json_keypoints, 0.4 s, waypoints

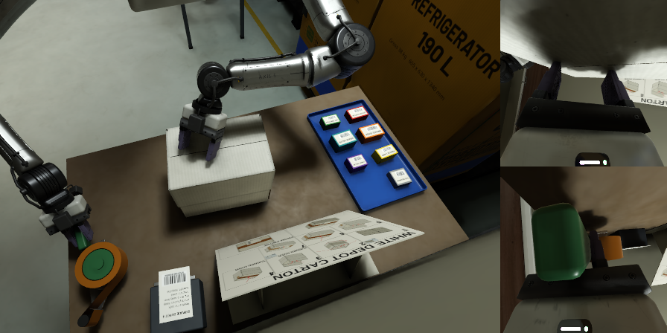R 495 -441 71, 62 11 -78, -17 98 0, 22. L 425 -90 225, 45 -43 -78, 69 72 0, 68. Base. Camera 820 -102 808, -46 18 -87, 33 94 2
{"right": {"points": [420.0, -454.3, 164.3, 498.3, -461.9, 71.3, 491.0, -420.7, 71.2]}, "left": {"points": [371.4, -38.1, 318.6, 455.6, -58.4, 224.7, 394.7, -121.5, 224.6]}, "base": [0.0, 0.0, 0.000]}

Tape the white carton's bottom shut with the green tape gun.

{"right": {"points": [433.1, -419.5, 272.5, 493.9, -416.7, 168.6, 490.7, -396.6, 169.2]}, "left": {"points": [370.7, -38.7, 313.4, 454.1, -58.7, 218.8, 393.7, -121.5, 219.0]}, "base": [0.0, -0.1, 0.000]}
